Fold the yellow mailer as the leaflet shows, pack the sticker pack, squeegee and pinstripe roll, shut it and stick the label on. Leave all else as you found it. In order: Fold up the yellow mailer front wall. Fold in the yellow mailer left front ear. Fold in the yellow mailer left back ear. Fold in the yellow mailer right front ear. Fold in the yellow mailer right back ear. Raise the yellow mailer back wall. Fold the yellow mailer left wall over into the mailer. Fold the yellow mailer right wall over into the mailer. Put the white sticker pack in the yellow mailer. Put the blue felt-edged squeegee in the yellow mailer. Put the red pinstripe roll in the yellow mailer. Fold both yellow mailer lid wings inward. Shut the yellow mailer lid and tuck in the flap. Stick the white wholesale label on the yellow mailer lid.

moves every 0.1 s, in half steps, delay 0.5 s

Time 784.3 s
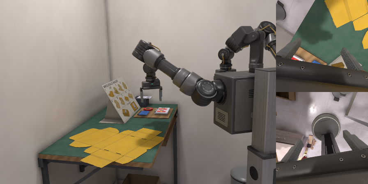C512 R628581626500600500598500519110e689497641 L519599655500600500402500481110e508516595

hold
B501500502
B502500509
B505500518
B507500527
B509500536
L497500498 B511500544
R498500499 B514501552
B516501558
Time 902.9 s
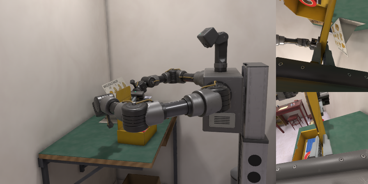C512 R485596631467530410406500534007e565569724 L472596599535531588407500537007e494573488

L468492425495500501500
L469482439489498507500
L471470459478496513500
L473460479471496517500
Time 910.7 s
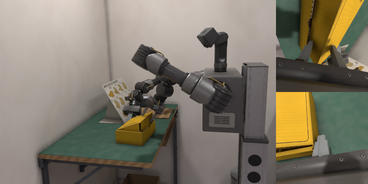C512 R480630636473564429407500536000e554568715 L509615615453582534421444526048e508522557

L512516496489502468500
L512520496487502467500
L509522496488504469500e486526492
L507520497492502479500e490520497
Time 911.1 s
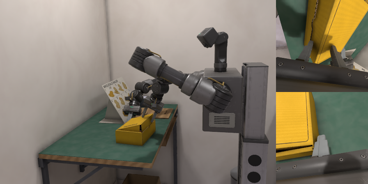C512 R480630636473564429407500536000e554568715 L510616615468591528413460530048e504524551

L504518498495500485500e493518500
L503512499
hold
hold
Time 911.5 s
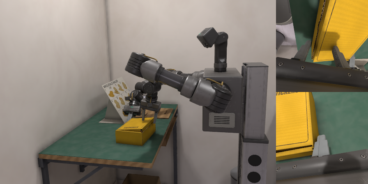C512 R480630636473564429407500536000e554568715 L512619614488597521408481533060e500529546

R502464524504500498500 L492466498500502500500
R508428549507502497536 L478434494499502497500
R529414557505510499500 L454432475500502496500
R553428551503520499500e575456554 L437452457499502495500
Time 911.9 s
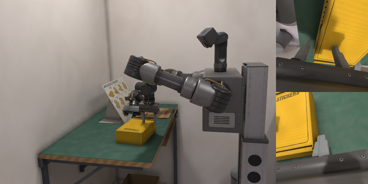C512 R480630636473564429407500536000e554568715 L513622613499599517407493535060e498532546

R564444553504524500500 L426464448499500495500
R560458562508524502500 L424466447500500493460
R541476583516518508500 L432470438499500495460e503482445
R522492602524512510500 L442474430497500498460
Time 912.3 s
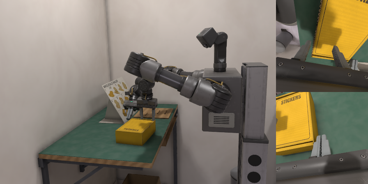C512 R481623641473566430407500536002e556563717 L510616613500599517407494536060e499528543

R514498612529510513500 L454478421496500500460
R511500617531510514500 L461480411495500501472
R511498617532510512500e555486517 L464480406495500501500
R511498617532510512500e553490516 L465480407493500503500
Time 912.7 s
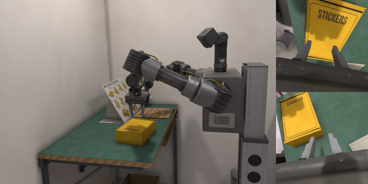C512 R493610653462569438414498551036e574555729 L496607603505599516407498536057e498525531

R512498615529510513500e554496514 L466482409
R513498618529510513500 L467484415495500501500
R511496617532512512500 L478488447
R515496614532512512500
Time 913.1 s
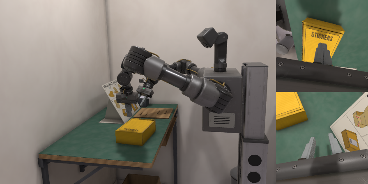C512 R497609679449575459420477556036e587553734 L484601584506599513407500537000e499522518

R524496611529510513500 L500500500
R536496611531510514500
R548494602531510514500
R558492598532512512500
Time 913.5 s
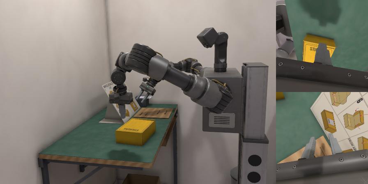C512 R500608704439577480428457554036e599552738 L477597565505599510407500537000e502520504

R561492596529512513500
R560492597529510513500
R562494598529510513500
R562494598531512514500
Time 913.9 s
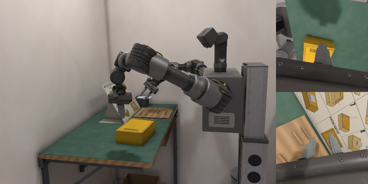C512 R505608725432573499435441549036e612556740 L477597565505599510407501537000e503519503

R561492596531512514500
R561490596532510512500e575536477
R561490596529510513500e568540476
R557490588527510514500
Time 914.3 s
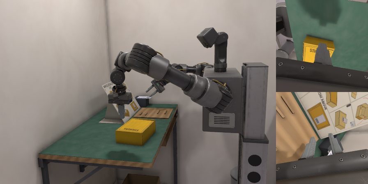C512 R519606749426563522446424537036e630563740 L477597565505599510407501537000e503519503

R539494556518506509500
R515498521
R499500502502502501500
R497500498
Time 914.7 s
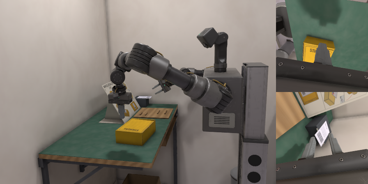C512 R532604769423549541456413522036e647570736 L477597565504599510407501537000e503519503

hold
hold
hold
R501498498
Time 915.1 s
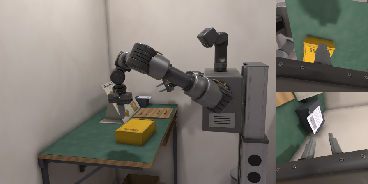C512 R539603779422540548462409514036e655575733 L477597565504599510407501537000e503519503

R502496497
hold
hold
R502500501
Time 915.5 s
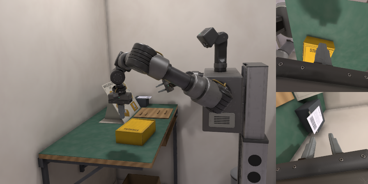C512 R539603779423540549462409514036e655575733 L477597565504599510407501537000e503519503

hold
R496506502501498503500
R488532509505498515500
R481556516507500527500
R477566519508500533500
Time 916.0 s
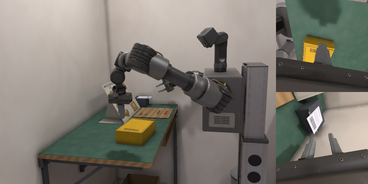C512 R539603779422540549462409514036e655575733 L477597565504599510407501537000e503519503

R472562518509500531500
R463546515509500524500
R455532513507500516500
R451516512e422496516 Le500500500
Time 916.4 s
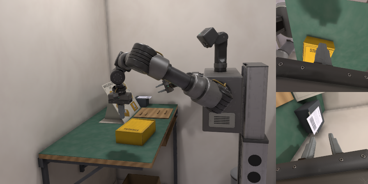C512 R538604779421538549464408513036e655575733 L477597565504599510407501537000e503519503

R456506511501500503500e449508507
R475504506
hold
hold
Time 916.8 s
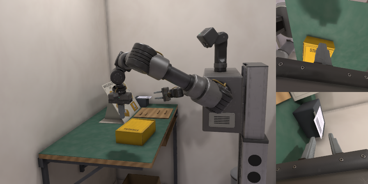C512 R532618784415516550486401507036e643572738 L477597565504599510407501537000e503519503

hold
R500500500500500500464
hold
hold
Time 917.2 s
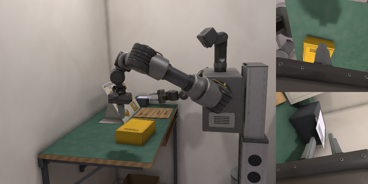C512 R523620786414512550489401506036e631572740 L477597565504599510407501537000e503519503

hold
hold
hold
hold
R509496496499500497500
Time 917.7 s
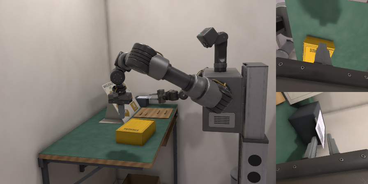C512 R523620786414512550489401506020e631572740 L477597565504599510407501537000e503519503

R523488493499500495500
R537476489496500491500
R542464488496500488500
R542460488494500482500
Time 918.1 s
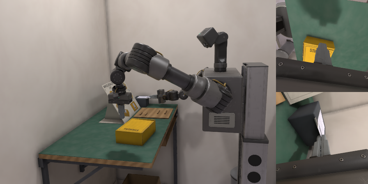C512 R523620786414512550489401506000e630572740 L477597565504599510407501537000e503519503

R542454488493500477500
R543446486492500474500
R546444486493500473500
R538458491495500478500
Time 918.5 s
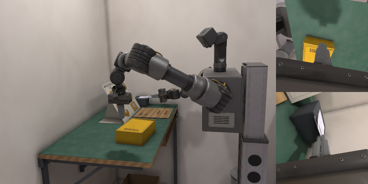C512 R527618785415516550485401507000e638571739 L477597565505599510407501537000e503519503

R519482495
hold
hold
hold
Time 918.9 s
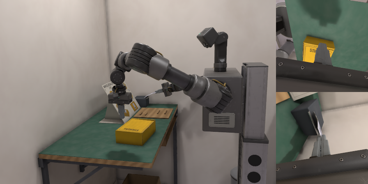C512 R536608782419531549471405511000e653571734 L477597565505599510407501537000e503519503

R500498500
hold
R500498500
hold
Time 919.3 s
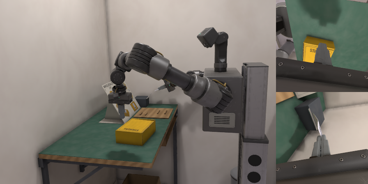C512 R541603780422540549462409513000e657570733 L477597564504599510407501537000e503519503

hold
R496498495
R473486467499500495500
R447474437496502488500
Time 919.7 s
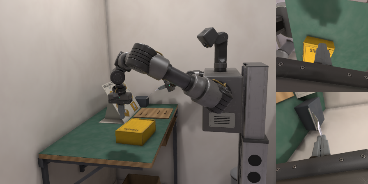C512 R541603781422540549462409514000e657570733 L477597565504599510407501537000e503519503

R431468421495502485500
R429468417496502484500
R432468419496502484500
R432468419495502485500
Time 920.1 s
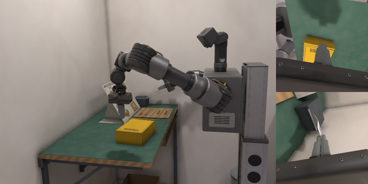C512 R541602780422540549462409514000e657570733 L477597565504599510407501537000e503519503

R431468421495504485500
R431466421495504485500
R430466418495502485500e364432485
R431468416496502484500e372414472
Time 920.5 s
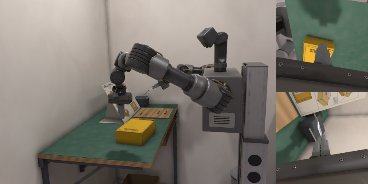C512 R526596763427550548452414517000e642567738 L477597565504599510407501537000e503519503

R434466420496504484500e381400456
R436468417495502485500e394394443
R456478410497502486500e413402438
R477492399496502488500e426406432
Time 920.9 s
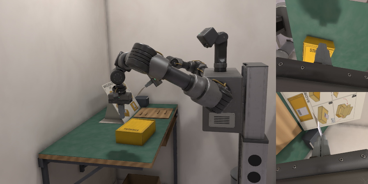C512 R512589747434558547444420521000e615559740 L477597565504599510407501537000e503519503

R491502394496502488500e438410425
R499506390497502489500e443410416
R502510389497502489500e448410405
R503510387496502488500e452412394
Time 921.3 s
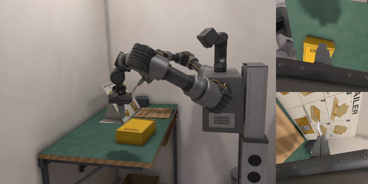C512 R498583729441567546436427525000e591539732 L477597565504599510407501537000e503519503

R503508387496502488500e454430395
R503508387495500490500e455446393
R502510389495500490500e460456396
R501510391496502488500e460472401
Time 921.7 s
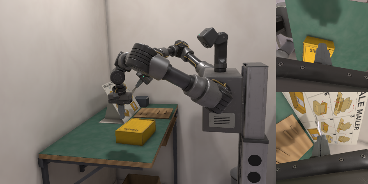C512 R496583710447571545432432527000e576520716 L477597565504599510407501537000e503519503

R499508390496502488500e460486408
R502510389496500488500e467484403
R502508389496500491500e477482395
R502508389496502491500e478492400
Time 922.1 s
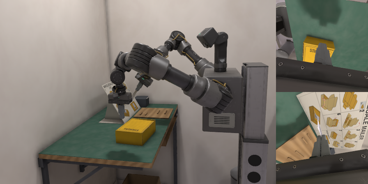C512 R497585683454577544427439530000e566504694 L477597565504599510407501537000e503519503

R502508389495502490500e476504408
R500508388496502488500
R499510390497500489500
R492514393496500491500
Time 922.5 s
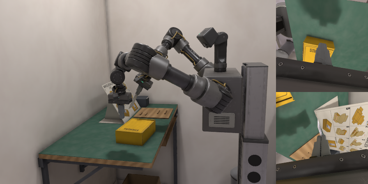C512 R497587659461582542422446532000e558499672 L477597565505599510407501537000e503519503

R475522398
R459526412e465550423
R469520446e474540454
R490508482e489516487
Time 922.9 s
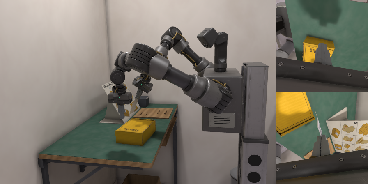C512 R497589635468586541419453535000e553499651 L477597565504599510407501537000e503519503

hold
R502498504
R501502503
R502512501
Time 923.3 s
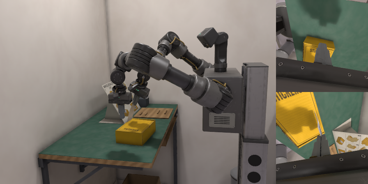C512 R491594615471587540417456535000e547507633 L477597564504599510407501537000e503519503

R507524500e499502497
R525528494501500503500
R541526487 L502500508501500498500
R545532483502500504500e489514498 L500512542506500487500
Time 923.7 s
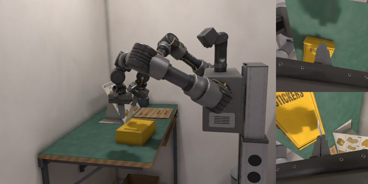C512 R491594615471587539417456535000e545509631 L477597565504599510407501537000e503519503

R540538484502500504500e480526498 L498528581511500474500
R530546490 L496536600513502466500
R522552495 L496536603515502464500
R518550494500500500500e477538495 L503534603516502465500
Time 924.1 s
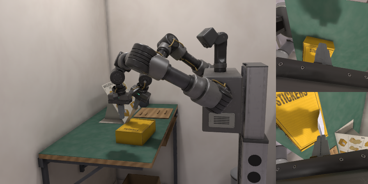C512 R493598614470587540418455535000e545509631 L477597565505599510407501537000e503519503

R515540495e478536498 L513534599515500467500
R507524497 L528534596516500470500
L539534594517500473500
L546538591512500479500
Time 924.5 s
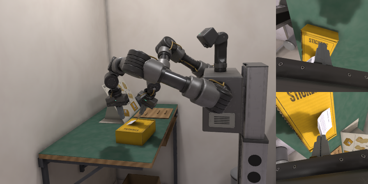C512 R502607611468586541419453535000e542513630 L476603581524596517409516538000e498525515

L545540581510500487500
L530532551
L510524518
L500518500500498500500
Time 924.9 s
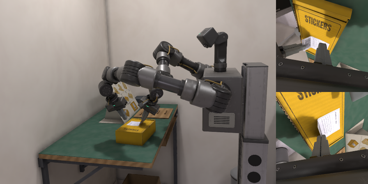C512 R504614610468585541419453535000e538520629 L479609600544586526414531541000e494537535

R501500498500500500512 L499516497
L500510500
hold
hold
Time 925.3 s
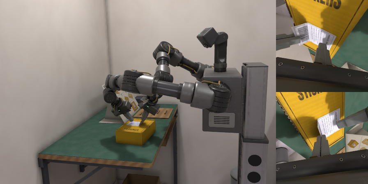C512 R504615610468586541419453535000e538520629 L488617616553579531418538544000e493548544

R503496499
R521482492
R542468493500500500508
R552466522498500496500e526454527
